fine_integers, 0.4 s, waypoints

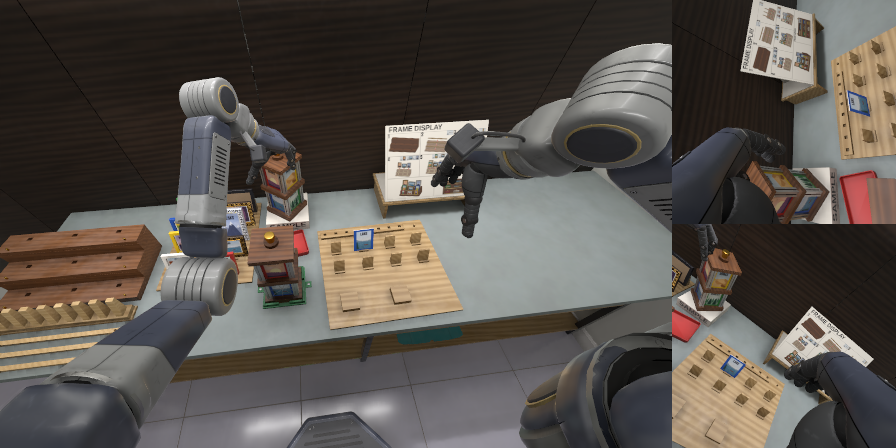R 400 -240 568, 0 0 -100, 100 0 0, 96, tips 15 -12 123, 21 106 124, 4 106 125, -13 107 122, -28 104 102. L 655 84 469, 17 21 -96, -56 82 8, 96, tips 15 12 123, 24 -105 124, 6 -106 125, -10 -40 66, -21 -39 60. Base. Head -7 48. Camera 113 -11 870, 66 -8 -75, -12 -99 0
39983,-24011,56777,-22192,-22194,-20,9600,1494,-1202,12307,2111,10564,12424,395,10632,12533,-1255,10667,12163,-2814,10435,10223,65489,8363,46928,-8419,27757,2274,9600,1513,1229,12299,2390,-10540,12434,612,-10618,12530,-972,-4040,6627,-2144,-3920,5970,0,0,0,-1212,8452

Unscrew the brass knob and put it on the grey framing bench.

39976,-23952,56785,-22187,-22190,-15,9600,1492,-1200,12307,2112,10562,12425,393,10631,12533,-1256,10666,12164,-2815,10434,10224,58970,12199,33308,-2756,31285,68,9600,1507,1199,12309,2351,-10555,12428,615,-10619,12530,-991,-4049,6563,-2103,-3945,5980,-9,-5,-2,-1212,8451
